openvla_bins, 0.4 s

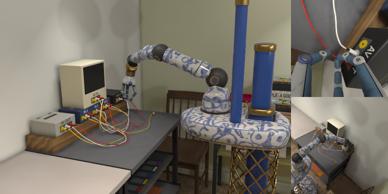R -127 3 2037, -18 95 25, -91 -26 32, 17, tips 0 -35 147, 7 -3 143, -7 -2 143. Base. Camera 608, -2 -97 -25

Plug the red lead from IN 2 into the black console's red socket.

118 127 131 148 125 166 10 128 128 128 128 128 128 128 128 128 128 128 128
